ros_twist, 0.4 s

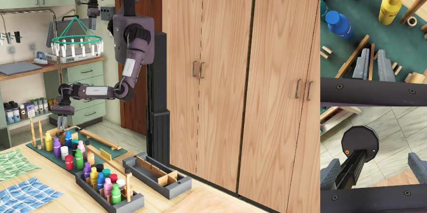R 224 -286 565, 12 6 -99, 2 -100 -6, 110. L 515 161 94, 27 43 -87, 85 -53 0, 14. Base. Camera 637 1920 827, -35 -87 -34, -93 37 0

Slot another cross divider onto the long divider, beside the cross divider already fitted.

right_twist: {linear: {x: -0.002, y: 0.002, z: 0.001}, angular: {x: 0.00, y: 0.00, z: 0.00}}
right_gripper: {position: 0.110}
left_twist: {linear: {x: 0.001, y: -0.002, z: -0.030}, angular: {x: 0.00, y: 0.00, z: 0.00}}
left_gripper: {position: 0.014}
cmd_vel: {linear: {x: 0.000, y: 0.000}, angular: {z: 0.000}}
